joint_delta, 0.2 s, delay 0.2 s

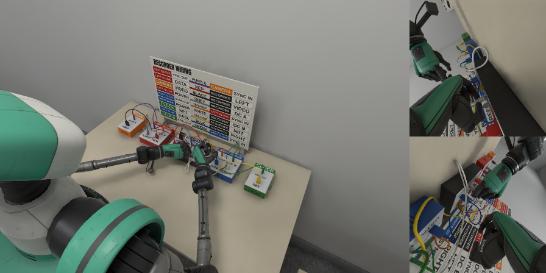R joints 15 23 -33 94 0 -5 -61, 598 -84 146, 99 -13 -7, 13 99 0, 11, tips 17 29 107, 17 66 108, 6 43 74, -10 40 66, -21 39 60. L joints 26 26 -46 79 -34 2 -14, 610 60 75, 97 2 -22, -2 100 -1, 1, tips 18 -34 107, 19 -56 108, 7 -46 62, -10 -43 56, -22 -42 51. Torso joints 318. Base. Camera -26 -421 917, 61 36 -70, 50 -87 -1

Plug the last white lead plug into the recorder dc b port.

R500499500498500502500499t500500500i500499500m500500500r500500500l500500500 L489486516485493513488499t501494497i501506497m500500500r500500500l500500500
